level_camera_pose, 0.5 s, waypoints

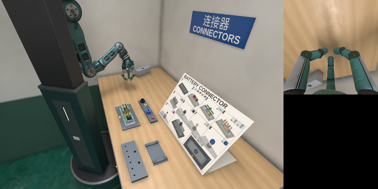R -114 535 1015, -2 100 3, -89 -3 46, 19, tips 0 -18 153, 15 9 152, -15 9 152. Base. Camera 1432, -1 56 83, 100 2 0
R471634504498600503411497546019t500500500i500500500m500500500 B500500500

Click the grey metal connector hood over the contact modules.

R479631519499600502405498533080t500468499i529517500m472516500 B500500501
